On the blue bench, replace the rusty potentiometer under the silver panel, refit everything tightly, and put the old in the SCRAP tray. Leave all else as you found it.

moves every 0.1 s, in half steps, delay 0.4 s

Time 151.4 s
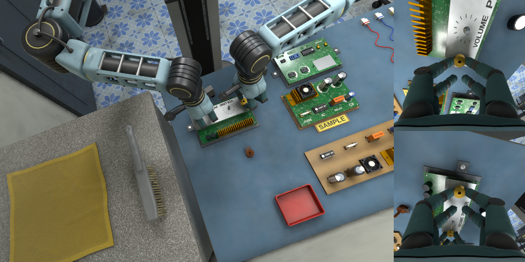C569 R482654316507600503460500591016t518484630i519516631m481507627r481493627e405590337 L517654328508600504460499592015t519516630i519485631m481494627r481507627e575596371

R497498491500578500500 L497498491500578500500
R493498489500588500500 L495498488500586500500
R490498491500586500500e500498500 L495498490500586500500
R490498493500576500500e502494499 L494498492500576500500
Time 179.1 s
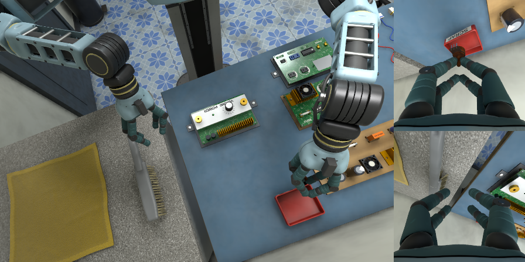C569 R450633294511590457572522566032t519476631i519524631m481524631r481476631e372580348 L543636259490586449598500481001t519507631i519490631m481494630r481506630e569601361

hold
hold
hold
hold
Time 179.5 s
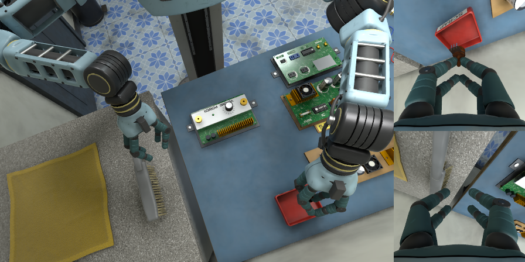C569 R451632289511590457572522566032t519476631i519524631m481524631r481476631e373580341 L544636254490585449598500481001t519507631i519490631m481494630r481506630e572602354

hold
hold
hold
hold
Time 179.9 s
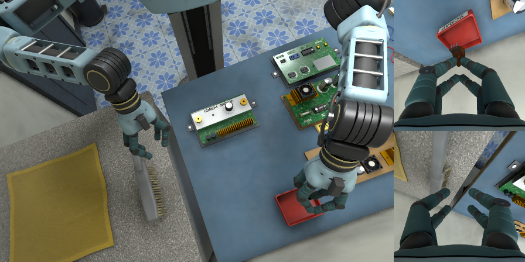C569 R451633288511590458572522566032t519476631i519524631m481524631r481476631e373580340 L544637253489586450598501481001t519507631i519490631m481494630r481506630e571601354

hold
hold
L499520496
L499542489
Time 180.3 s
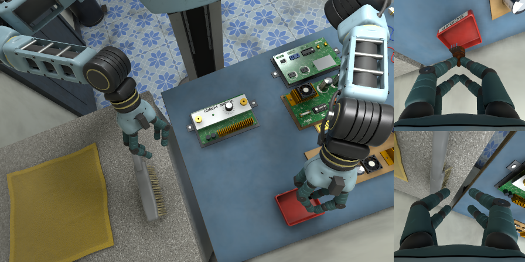C569 R451633289511590457572522566032t519476631i519524631m481524631r481476631e373580340 L544636253490586449598500481001t519507631i519490631m481494630r481506630e571601354

L497562480
L498568479
L498566485
L500560494
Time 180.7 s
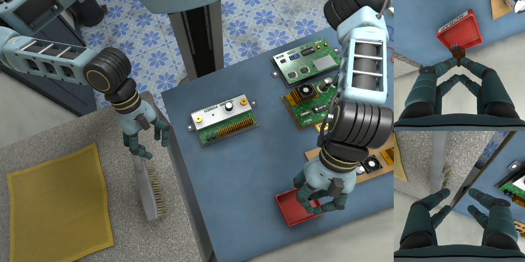C569 R451633289511590457572522566032t519476631i519524631m481524631r481476631e373580340 L544639252489586449598501481001t519507631i519490631m481494630r481506630e570602354

L500548500
L501536502
L501520502
hold
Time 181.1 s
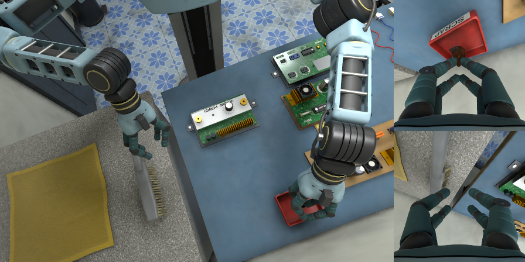C569 R451633288511590458572522566032t519476631i519524631m481524631r481476631e373580340 L543651249489586450598501481001t519507631i519490631m481494630r481506630e565605352

hold
hold
Lt500495498i500509496m500506497r500494497
Lt500498499i500503499m500502499r500498499
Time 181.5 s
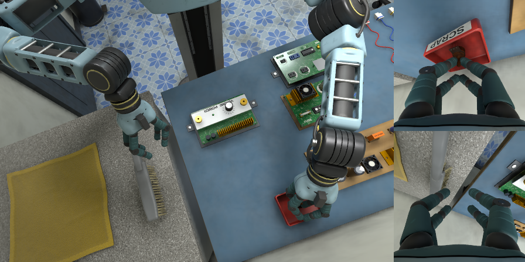C569 R451633288511590457572522566032t519476631i519524631m481524631r481476631e373580340 L543656249490586449598500481001t519507631i519490631m481494630r481506630e563606352

Lt500501500i500499500m500499500r500501500
L499498502t500503500i500497500m500497500r500503500
Lt500505500i500495500m500495500r500505500
L499492502t500516499i500485499m500485500r500514500
L501474502501498498500t500513500i500489500r500513501
L501452504
L502428513i500498500m500495500r500505500
L505410525
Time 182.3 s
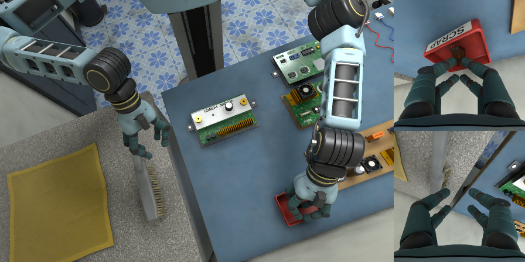C569 R451633288511590458572522566032t519476631i519524631m481524631r481476631e373580340 L543656249490586449598500481009t519512631i519486632m481490630r481510630e563606352

L510410551
L515418575m500499500r500501500
L519432589
L519444589
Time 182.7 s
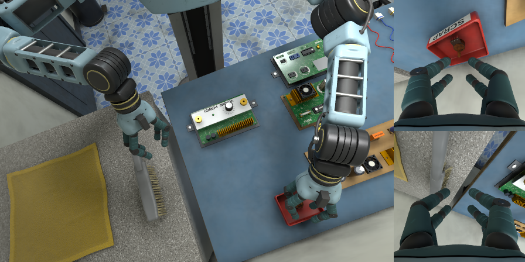C569 R451633288511590458572522566032t519476631i519524631m481524631r481476631e373580340 L543647249491586449598500482030t519523631i519477631m481478631r481522631e567603353

L516458578
L511470560
L506482535
L503492518
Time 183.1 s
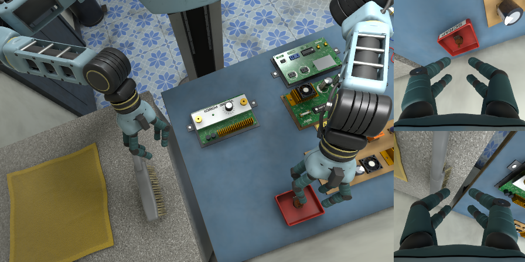C569 R451633288511590458572522566032t519476631i519524631m481524631r481476631e373580340 L545635259491585449598499482030t519523631i519477631m481477631r481523631e577603358

hold
hold
hold
hold
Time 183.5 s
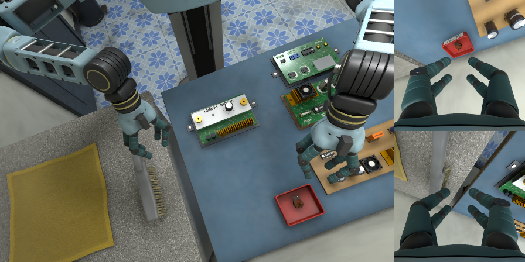C569 R451633289511590458572522566032t519476631i519524631m481524631r481476631e373580340 L548628270491586449598500482030t519523631i519477631m481477631r481523631e585603365

hold
hold
hold
hold
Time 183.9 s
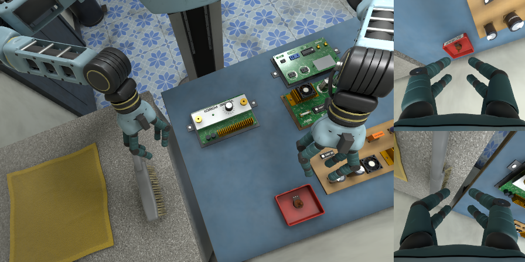C569 R451633288511590458572522566032t519476631i519524631m481524631r481476631e373580340 L548629271491586450598500482030t519523631i519477631m481477631r481523631e585603365

hold
hold
hold
hold
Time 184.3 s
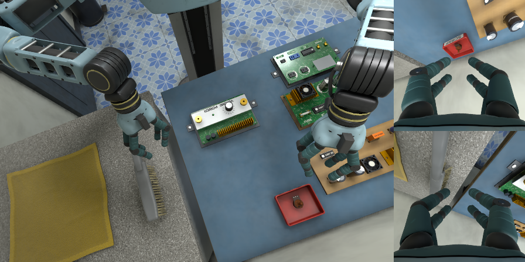C569 R451633288511590458572522566032t519476631i519524631m481524631r481476631e373580340 L548628271491586450598500481030t519523631i519477631m481477631r481523631e585603365

done
